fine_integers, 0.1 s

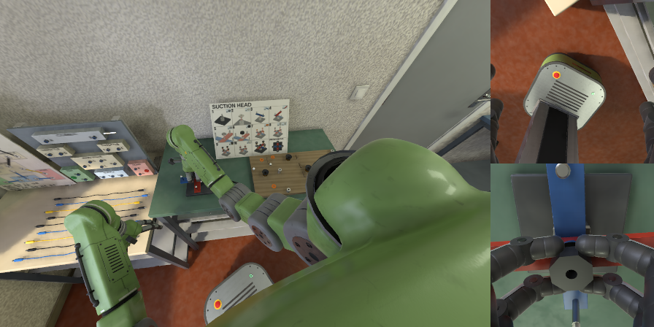R 588 -106 77, 0 0 -100, 89 -45 0, 8, tips 18 -13 130, 18 10 130, -18 11 129, -18 -10 129. L 435 190 70, 0 0 -100, 48 -88 0, 126, tips 18 74 147, 18 -74 147, -18 -74 147, -18 74 147. Base. Head -35 52. Camera 96 -43 732, 51 -36 -79, -57 -82 0
58817,-10570,7654,-26759,-16437,32,758,1824,-1311,12965,1842,1046,12951,-1842,1051,12933,-1842,-1023,12921,43538,19035,6971,-30433,-7774,23,12610,1842,7400,14657,1842,-7407,14654,-1842,-7408,14654,-1842,7407,14654,0,0,0,-6097,9012

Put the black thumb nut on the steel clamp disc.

58795,-10429,7663,-27243,-15608,43,0,1824,-574,12564,1842,-114,12343,-1842,-236,12216,-1842,277,12145,43526,19043,6978,-30433,-7773,11,12610,1842,7400,14657,1842,-7409,14653,-1842,-7409,14653,-1842,7408,14653,4,8,3,-6093,9013
